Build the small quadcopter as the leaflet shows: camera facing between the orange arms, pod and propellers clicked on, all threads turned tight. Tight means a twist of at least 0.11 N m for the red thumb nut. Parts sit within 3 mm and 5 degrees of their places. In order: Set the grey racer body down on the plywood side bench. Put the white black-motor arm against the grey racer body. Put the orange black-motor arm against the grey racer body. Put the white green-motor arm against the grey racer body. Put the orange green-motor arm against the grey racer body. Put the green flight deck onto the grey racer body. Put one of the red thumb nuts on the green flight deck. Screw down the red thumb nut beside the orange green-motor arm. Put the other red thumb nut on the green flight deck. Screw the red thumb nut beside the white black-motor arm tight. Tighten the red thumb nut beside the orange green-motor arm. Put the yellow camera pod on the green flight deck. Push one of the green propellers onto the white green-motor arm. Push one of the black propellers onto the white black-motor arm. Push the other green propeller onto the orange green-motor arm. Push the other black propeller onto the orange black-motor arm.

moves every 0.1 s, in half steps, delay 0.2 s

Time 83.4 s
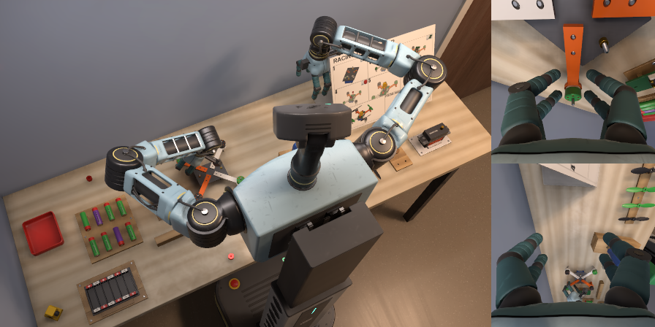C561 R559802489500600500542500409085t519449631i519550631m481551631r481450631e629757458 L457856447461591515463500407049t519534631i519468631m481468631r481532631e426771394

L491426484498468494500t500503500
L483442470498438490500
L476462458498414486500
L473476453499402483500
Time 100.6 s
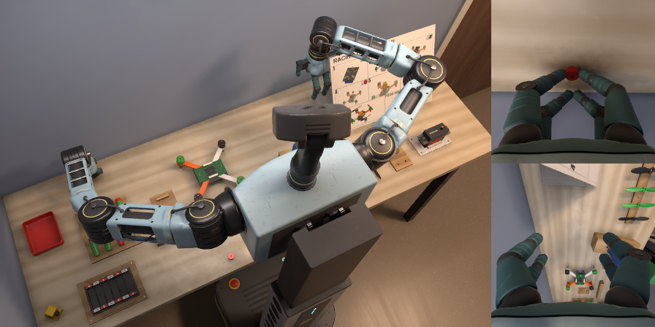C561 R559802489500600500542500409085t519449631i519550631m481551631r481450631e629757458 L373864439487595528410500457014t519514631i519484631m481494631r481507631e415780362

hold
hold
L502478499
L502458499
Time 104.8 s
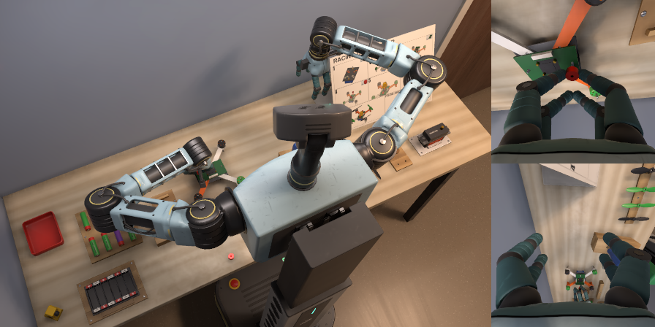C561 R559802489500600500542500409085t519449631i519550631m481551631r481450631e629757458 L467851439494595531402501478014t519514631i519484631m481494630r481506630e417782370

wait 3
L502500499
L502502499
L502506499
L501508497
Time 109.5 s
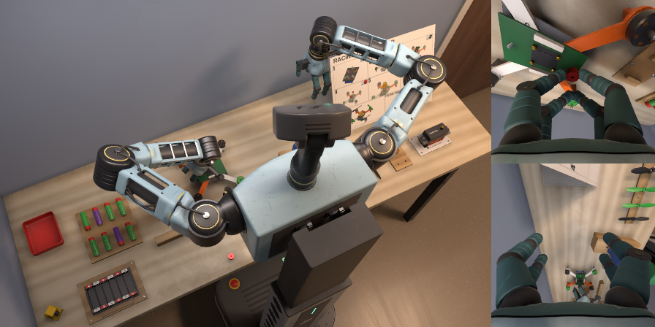C561 R559802489500600500542500409085t519449631i519550631m481551631r481450631e629757458 L465854437476595521436501423013t519514631i519484631m481494630r481506630e423763390

Lt500494498i499510496m500508496r500492496
Lt500498499i500504499m500503499r500497499
Lt500501500i500499500m500499500r500501500
Lt500503500i500497500m500497500r500503500
Lt500505500i500495500m500495500r500505500
Lt500507500i500491500m500488500r500511500
Lt500505500i500495500r500511500
Lt500501500i500500501m500491500
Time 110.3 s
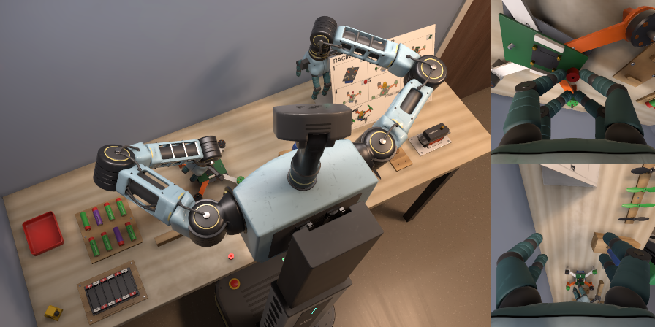C561 R559802489500600500542500409085t519449631i519550631m481551631r481450631e629757458 L465854437476595521436501423021t519518631i519481631m481491631r481510631e423763390

Lr500505500
Li500502501
Li500501500
L499494498497500497500
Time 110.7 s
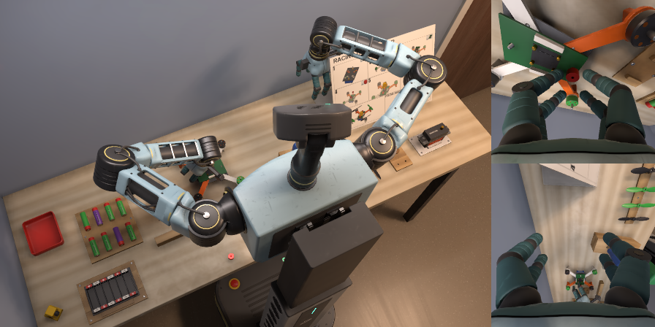C561 R559802489500600500542500409085t519449631i519550631m481551631r481450631e629757458 L465854437476595521437501423024t519520631i519480632m481481631r481519631e423763390

L499490498492500492500
L498482501488500488500
L498478501487496486500
L497480499487478486500
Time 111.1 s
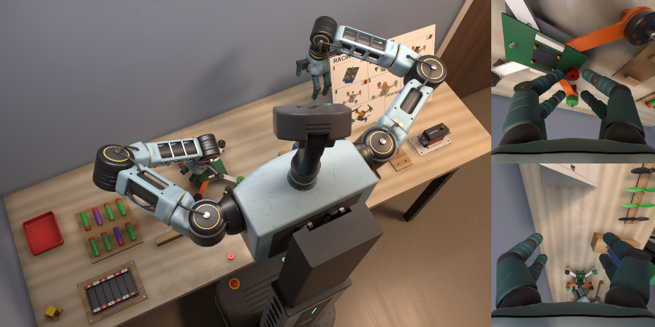C561 R559802489500600500542500409085t519449631i519550631m481551631r481450631e629757458 L465853437480596517437500423024t519520631i519480631m481480631r481520631e422762389

L496484495491452489500
L495492489495416493500e502506506
L496496484498386496500e507508512
L498498479500368500500
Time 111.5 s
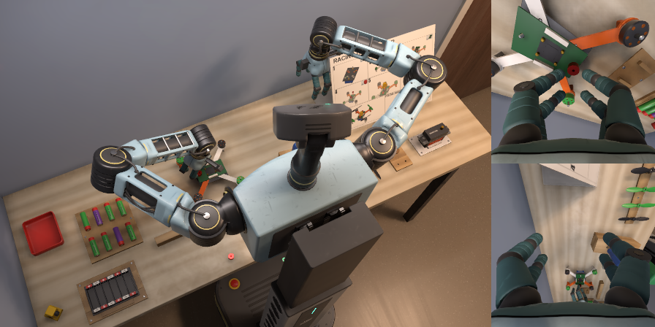C561 R559802489500600500542500409085t519449631i519550631m481551631r481450631e629757458 L465850436483598506463500407024t519520631i519480631m481480631r481520631e421762388

L500498478501362502500
L504500479501360502500
L507500482503360501500
L510500483502360499500
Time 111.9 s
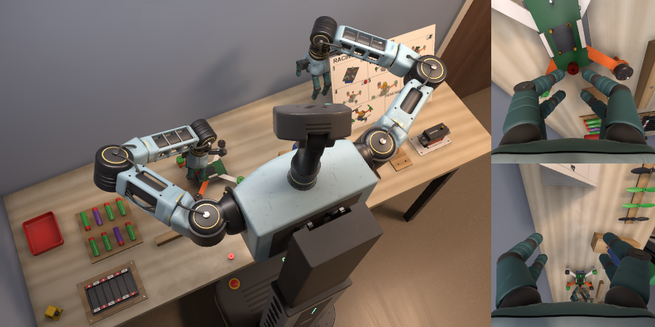C561 R559802489500600500542500409085t519449631i519550631m481551631r481450631e629757458 L465850433483598494532500405024t519520631i519480631m481480631r481520631e422764389

L513500484500360500500e498516494
L517500488500360500500e493512490
L518498492500358500500e493508488
L518498497501358502500
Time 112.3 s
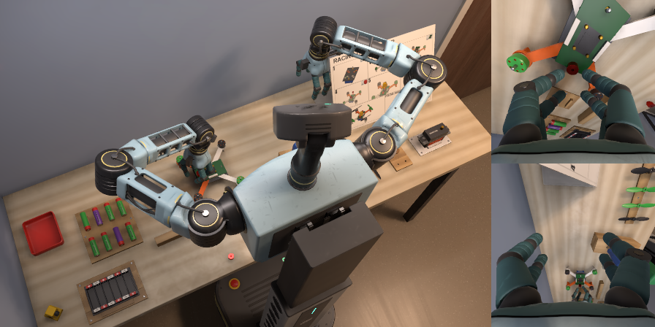C561 R559802489500600500542500409085t519449631i519550631m481551631r481450631e629757458 L467850431494598483594500467024t519520631i519480631m481480631r481520631e422767388

L517498499501358502500
L516500502500360500500
L518500506502360499500
L515500509502360499500
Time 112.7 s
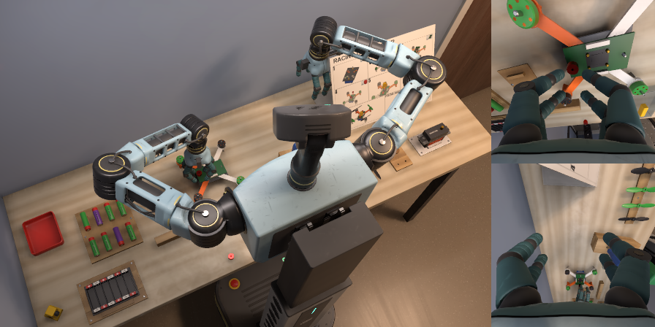C561 R559802489500600500542500409085t519449631i519550631m481551631r481450631e629757458 L470850431506598484593501538024t519520631i519480631m481480631r481520631e420769385

L512500512500360500500e490506476
L508500514500360500500e491502478
L504500516500360500500
L501500517500358500500
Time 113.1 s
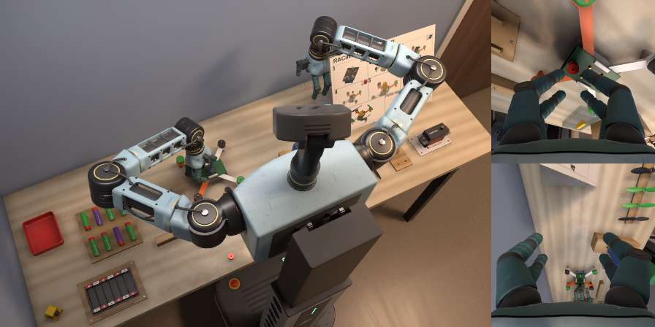C561 R559801489500600500542500409085t519449631i519550631m481551631r481450631e629757458 L473850433516599494537500593024t519520631i519480631m481480631r481520631e418770381

L498498516500358500500
L494498516502358499500
L491498515502362499500e498508490
L491500510502382499500e498502494
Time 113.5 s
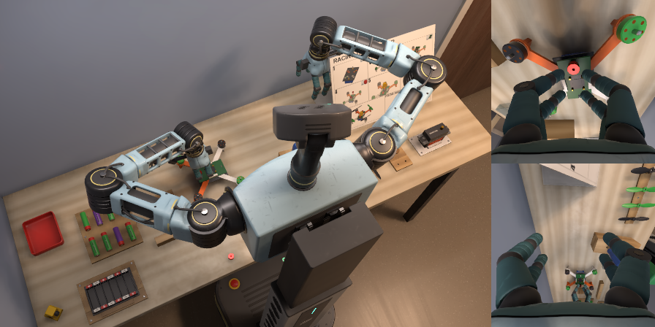C561 R559802489500600500542500409085t519449631i519550631m481551631r481450631e629757458 L472850437515599507457500590024t519520631i519480631m481480631r481520631e417772377

L492500506500408500500
L494500502500444500500
L496498502500472500500
hold
